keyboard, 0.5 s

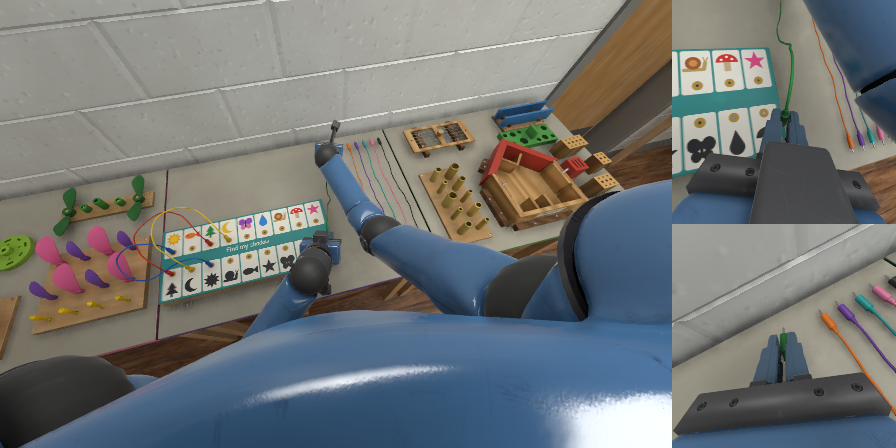R -22 719 700, 2 61 79, 100 6 -7, 11. L -24 643 288, 12 72 68, 99 -8 -9, 11. Base. Camera 769, 0 89 46, 100 0 0

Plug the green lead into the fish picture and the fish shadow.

R> a93 r68 s69 k16 e16 j8 x11 L> a37 r27 s7 i14 q11 l11 x11
